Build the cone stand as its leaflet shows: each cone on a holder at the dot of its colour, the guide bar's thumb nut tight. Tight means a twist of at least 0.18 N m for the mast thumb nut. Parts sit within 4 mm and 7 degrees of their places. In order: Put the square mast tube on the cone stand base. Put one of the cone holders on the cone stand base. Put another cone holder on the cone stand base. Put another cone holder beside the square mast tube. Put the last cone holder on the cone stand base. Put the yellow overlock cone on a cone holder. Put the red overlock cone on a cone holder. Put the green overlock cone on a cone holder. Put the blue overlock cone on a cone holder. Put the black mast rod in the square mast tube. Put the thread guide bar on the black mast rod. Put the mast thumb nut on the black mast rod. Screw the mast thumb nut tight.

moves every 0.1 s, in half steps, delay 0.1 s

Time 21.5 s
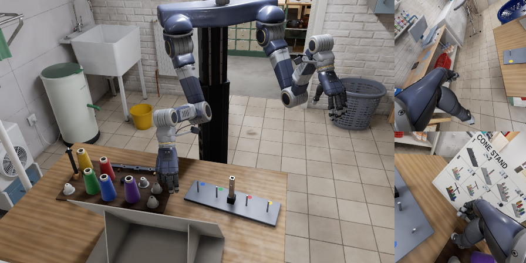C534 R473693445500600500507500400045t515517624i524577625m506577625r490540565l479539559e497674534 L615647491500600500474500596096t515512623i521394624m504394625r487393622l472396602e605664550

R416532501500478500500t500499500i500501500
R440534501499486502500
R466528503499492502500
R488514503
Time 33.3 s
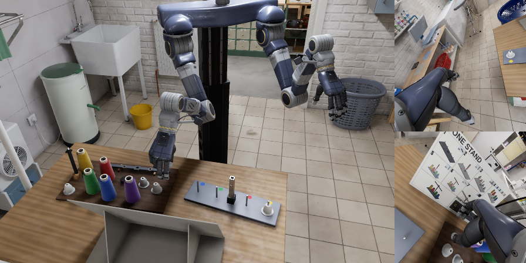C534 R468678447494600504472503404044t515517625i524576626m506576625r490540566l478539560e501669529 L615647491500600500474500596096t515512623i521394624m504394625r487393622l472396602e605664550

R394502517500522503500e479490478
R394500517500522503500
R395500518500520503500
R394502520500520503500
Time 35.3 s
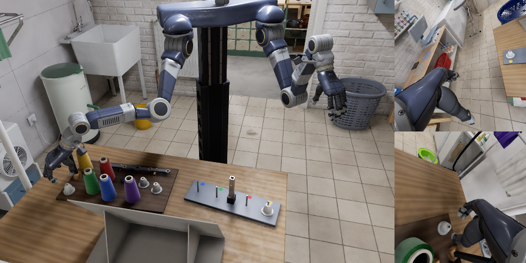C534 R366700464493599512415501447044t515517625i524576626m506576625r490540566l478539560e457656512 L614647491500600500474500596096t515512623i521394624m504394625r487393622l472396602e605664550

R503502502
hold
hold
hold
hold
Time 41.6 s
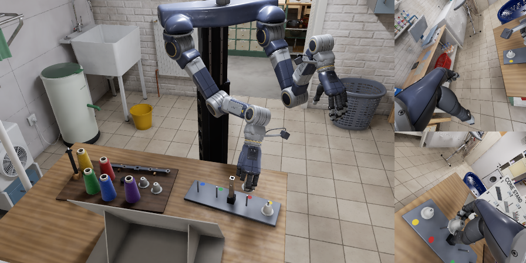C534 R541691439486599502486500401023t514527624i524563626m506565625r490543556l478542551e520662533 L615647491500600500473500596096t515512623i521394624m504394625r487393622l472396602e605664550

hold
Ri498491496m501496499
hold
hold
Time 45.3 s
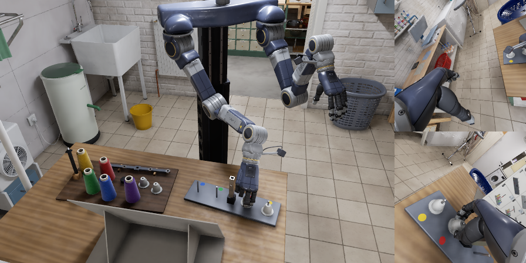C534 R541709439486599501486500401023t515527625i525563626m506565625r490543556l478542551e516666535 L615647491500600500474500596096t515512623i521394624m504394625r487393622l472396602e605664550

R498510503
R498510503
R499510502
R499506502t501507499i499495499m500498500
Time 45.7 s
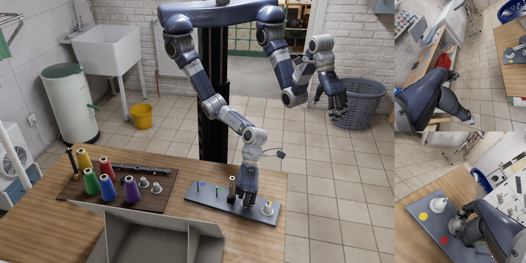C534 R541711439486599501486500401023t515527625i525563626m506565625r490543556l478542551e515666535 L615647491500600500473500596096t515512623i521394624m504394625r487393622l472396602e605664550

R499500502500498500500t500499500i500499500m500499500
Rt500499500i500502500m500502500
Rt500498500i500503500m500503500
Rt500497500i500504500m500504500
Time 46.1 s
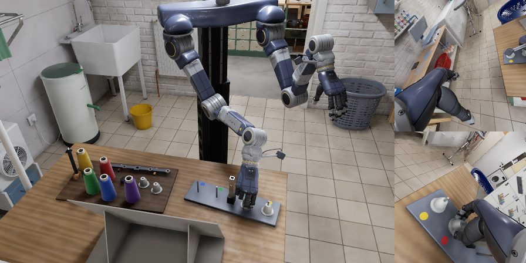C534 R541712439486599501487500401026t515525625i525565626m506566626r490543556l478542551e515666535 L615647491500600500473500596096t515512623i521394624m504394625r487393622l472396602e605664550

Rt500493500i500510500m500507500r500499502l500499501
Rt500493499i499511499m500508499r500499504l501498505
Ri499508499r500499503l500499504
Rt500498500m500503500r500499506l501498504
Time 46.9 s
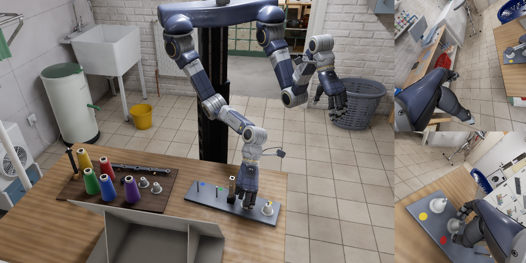C534 R541708439486599501487500401045t515517625i524577625m506576625r490540565l479539558e515666535 L615647491500600500474500596096t515512623i521394624m504394625r487393622l472396602e605664550

R496406502500502497500l500500501
R490396503500504497500
R481402506500506497500
R455420512501506496500
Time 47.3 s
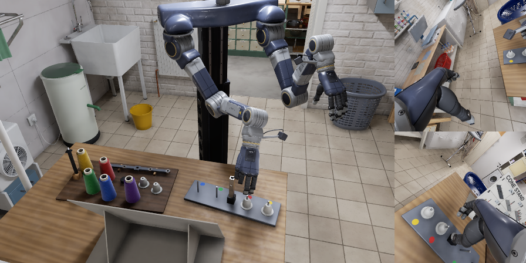C534 R540688440488599501485499401044t515517625i524576625m506576626r490540566l479539559e519663534 L615647491500600500474500596096t515512623i521394624m504394625r487393622l472396602e605664550

R426442520501504496500
R405470525500504497500
R400494526500504497500
R398512528500504497500
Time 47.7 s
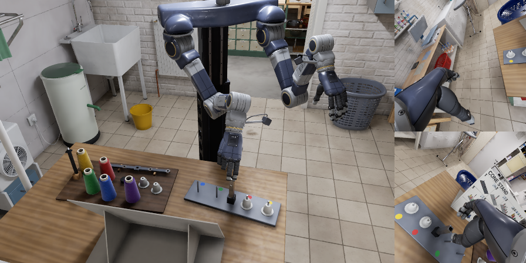C534 R524678444491600501481499402044t515517625i524576625m506576626r490540566l479539560e517665535 L615647491500600500474500596096t515512623i521394624m504394625r487393622l472396602e605664550

R398518528500506497500
R400520526501506496500e468526521
R400522526
R400522526500504497500
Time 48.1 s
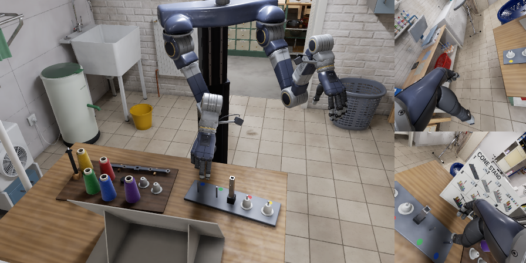C534 R502682450494600501478500403044t515517625i524576625m506576626r490540566l479539560e509672540 L615647491500600500474500596096t515512623i521394624m504394625r487393622l472396602e605664550

R400522526500506497500
R400522526500506497500
R401522527500504497500
R403524528500504497500
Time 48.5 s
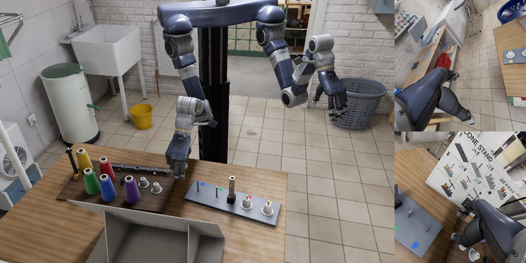C534 R481687456496600501474500403044t515517625i524576625m506576626r490540566l479539560e501677545 L615647491500600500474500596096t515512623i521394624m504394625r487393622l472396602e605664550

R404528527500504497500
R408538525498504496500
R418548522498504496500
R444550516500504497500
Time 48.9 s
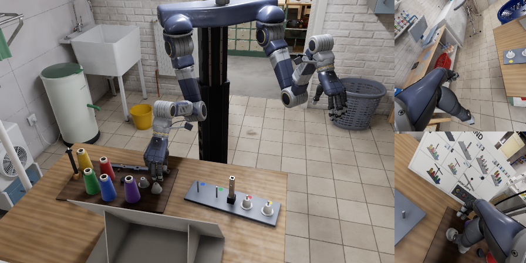C534 R460695461499600500472500404044t515517625i524576625m506576626r490540566l479539560e494680549 L615647491500600500474500596096t515512623i521394624m504394625r487393622l472396602e605664550

R470544510
R488526506
hold
hold
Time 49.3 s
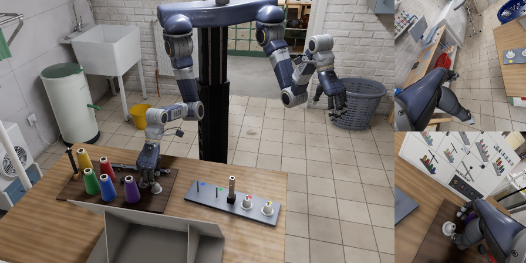C534 R454703463500600500470500404044t515517625i524576625m506576626r490540566l479539560e490681553 L615647491500600500473500596096t515512623i521394624m504394625r487393622l472396602e605664550

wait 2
R499500502
R499508502
R502520501
R502532501
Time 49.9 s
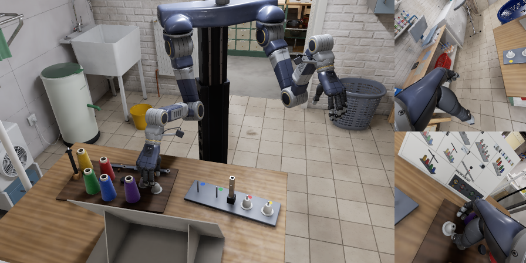C534 R454703463500600500470500404044t515517625i524576625m506576626r490540566l479539560e490681553 L615647491500600500474500596096t515512623i521394624m504394625r487393622l472396602e605664550

R500538503
R500536503t500506500i500495500m500495500
R499526502
R499516502i500495500m500495500
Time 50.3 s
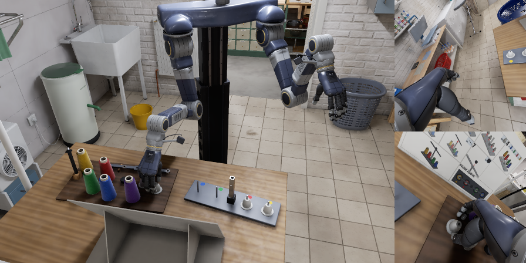C534 R455711463500600500470500405042t515518625i524575625m506575626r490540566l479539560e489682557 L615647491500600500474500596096t515512623i521394624m504394625r487393622l472396602e605664550

Rt500505500i500495500m500495500
R502500501t500505500i500495500m500495500
Rt500505500i500495500m500494500
Rt500505500i500495500m500494500
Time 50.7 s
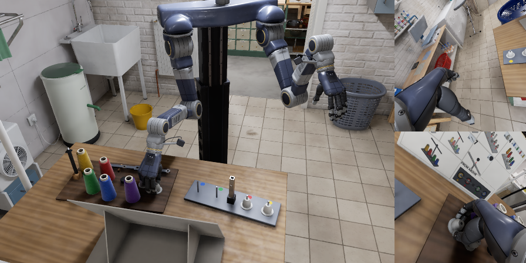C534 R455713463500600500470500404028t515525625i524568625m506568626r490540566l479539560e488682558 L615647491500600500473500596096t515512623i521394624m504394625r487393622l472396602e605664550

Rt500501500i500499500m500494500
Rt500505499i500499500m500499499
Rt501510497i499497499m500498498r500500498l500501498
Rt501512497i499496499m500497498r500500497l501500497
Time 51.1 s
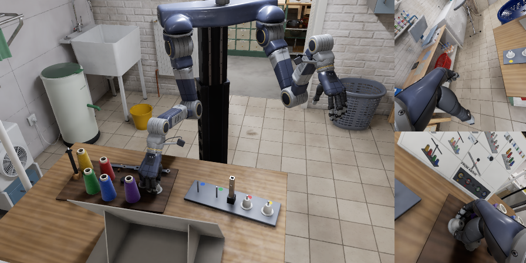C534 R455713463500600500470500404025t515526625i524566626m506564626r490540566l479539560e488682557 L615647491500600500473500596096t515512623i521394624m504394625r487393622l472396602e605664550

Rt501508498r500500497l501500497
Rr500500497l501501497
R500500503r500500497l501500497
Rt500508498r500500497l500500498
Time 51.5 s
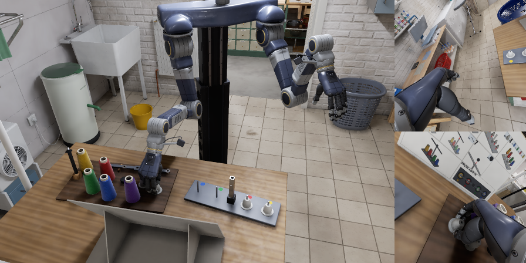C534 R455713462500600500470500404023t515528624i524566626m506566626r490540563l479539556e488682558 L615647491500600500474500596096t515512623i521394624m504394625r487393622l472396602e605664550

Rr500500497l500500498
Rm500495498r500501497l500501498
Rt501509498i499495499l500501498
R500496503r500501498
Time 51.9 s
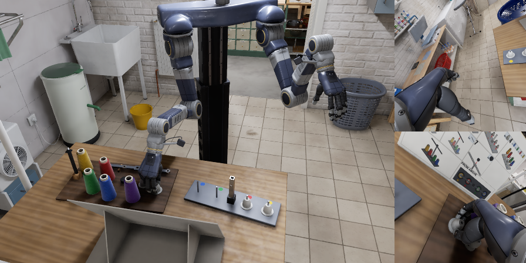C534 R455713463500600500470500404023t515528624i524566626m506565625r490540559l479540553e488682558 L615647491500600500474500596096t515512623i521394624m504394625r487393622l472396602e605664550

R502480501l500501499
R507460500r500501498l500501499
R530444497500496500500t501510497e520494475
R556442491500492500500
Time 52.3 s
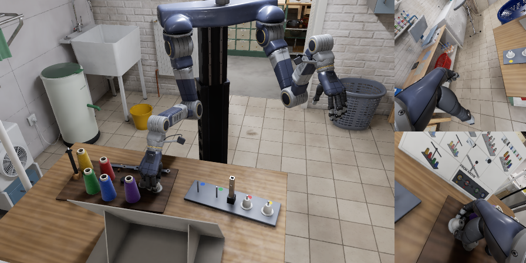C534 R456709462500600500470500404023t515528624i524566626m506565625r490541557l478541551e489682556 L615647491500600500474500596096t515512623i521394624m504394625r487393622l472396602e605664550

R577450486500492500500t501511497i499494498m500495498r499501499
R587462486502492501500
R591468487500490500500
R591468484500490500500r500501500
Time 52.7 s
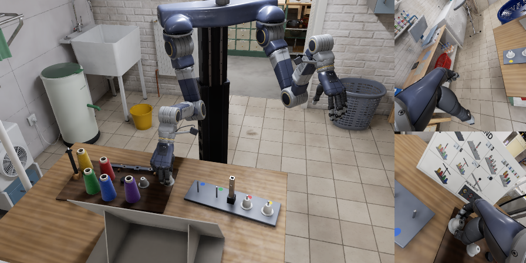C534 R471699459500600500476500403023t515528624i524566625m506565625r490542556l478541551e493681552 L615647491500600500473500596096t515512623i521394624m504394625r487393622l472396602e605664550

R591468484500490500500
R591468484501490498500
R591472484501492498500
R592480485500492500500
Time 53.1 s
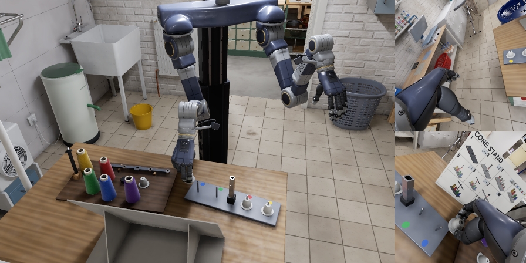C534 R491692455500600500483500401023t515528624i524566625m506565625r490543556l478541551e499679548 L615647491500600500473500596096t515512623i521394624m504394625r487393622l472396602e605664550

R589496486500490500500
R582512486498490499500e528488496
R556526491e516494505
R527534497
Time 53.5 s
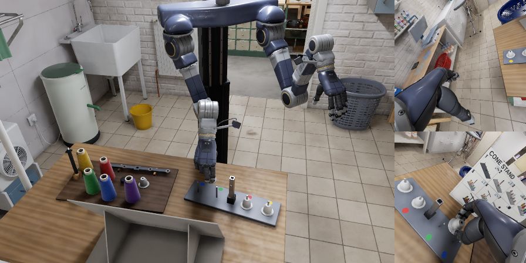C534 R510691451500600500490500400023t515528624i524566625m506565625r490543556l478541551e505676546 L615647491500600500473500596096t515512623i521394624m504394625r487393622l472396602e605664550

R507524500
hold
R498500503
hold
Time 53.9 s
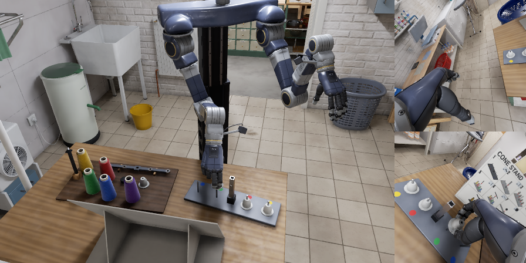C534 R514696451500600500491500400023t515528624i524566625m506565625r490543556l478541551e505676547 L615647491500600500474500596096t515512623i521394624m504394625r487393622l472396602e605664550

hold
R496502502
R493504503
R494506501
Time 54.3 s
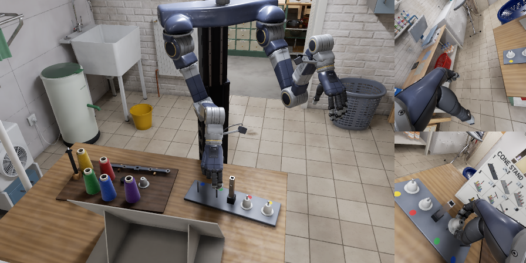C534 R514696451500600500491500400023t515528624i524566625m506565625r490543556l478541551e505676548 L615647491500600500473500596096t515512623i521394624m504394625r487393622l472396602e605664550

R499506502
R499506502
R499506502t500510497
R498508503
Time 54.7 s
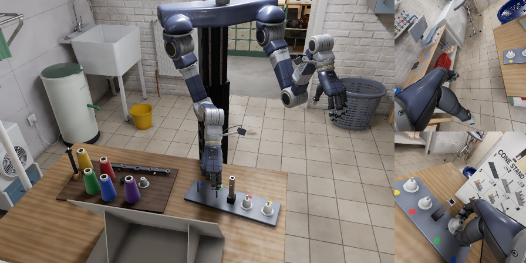C534 R514698451500600500491500400023t515528624i524566625m506565625r490543556l478541551e504677548 L615647491500600500474500596096t515512623i521394624m504394625r487393622l472396602e605664550

R498508503
R499508502
R499508502
R499510502
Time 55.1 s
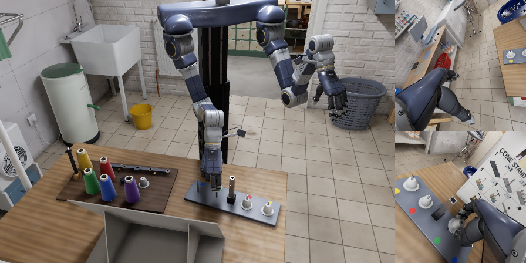C534 R514699451500600500491500400023t515528624i523565625m506565625r490543556l478541551e503677549 L615647491500600500473500596096t515512623i521394624m504394625r487393622l472396602e605664550

R499510502
R499508502
R499508502
R499510502
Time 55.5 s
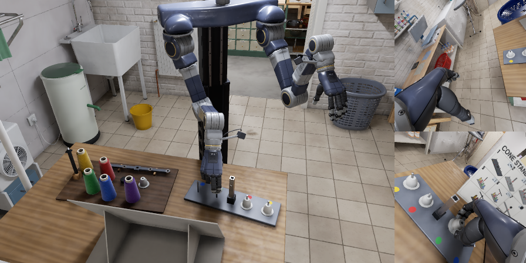C534 R514702451500600500491500400023t514528624i523565625m506565625r490543556l478541551e503678549 L615647491500600500473500596096t515512623i521394624m504394625r487393622l472396602e605664550

R498510503
R498510503
R499510502
R499510502
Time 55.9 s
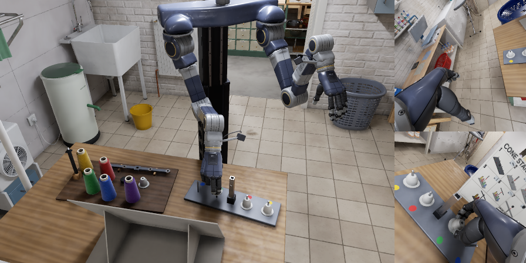C534 R514704451500600500491500400023t514528624i523565625m506565625r490543556l478541551e502678550 L615647491500600500474500596096t515512623i521394624m504394625r487393622l472396602e605664550

R499508502
R499508502
R499510502
R499510502
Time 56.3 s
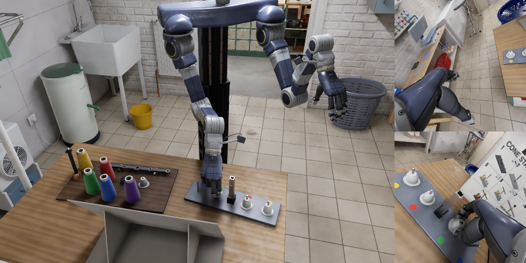C534 R514706451500600500491500400023t514528624i523565625m506565625r490543556l478541551e501678551 L615647491500600500473500596096t515512623i521394624m504394625r487393622l472396602e605664550

R499510502
R499510502
R499510502
R499508502
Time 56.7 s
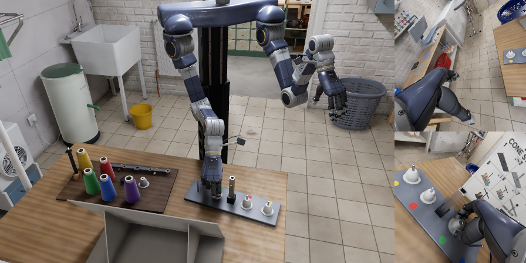C534 R514709451500600500491500400023t514528624i523565625m506565625r490543556l478541551e501679551 L615647491500600500474500596096t515512623i521394624m504394625r487393622l472396602e605664550

R498508503
R498510503
R499510502t501508499i500496499m500496499
Rt500503500i500499500m500499500
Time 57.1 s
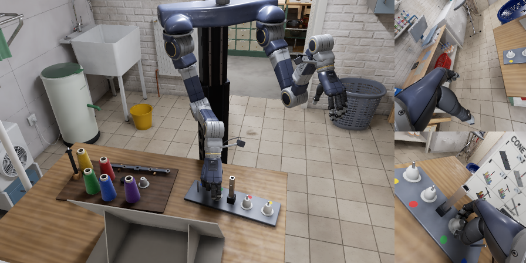C534 R514711451500600500491500400023t514528624i523565625m506565625r490543556l478541551e500679552 L615647491500600500473500596096t515512623i521394624m504394625r487393622l472396602e605664550

R499500502500498500500t500499500i500501500m500501500
Rt500498500i500502500m500502500
Rt500497500i500503500m500503500
Rt500496500i500504500m500505500
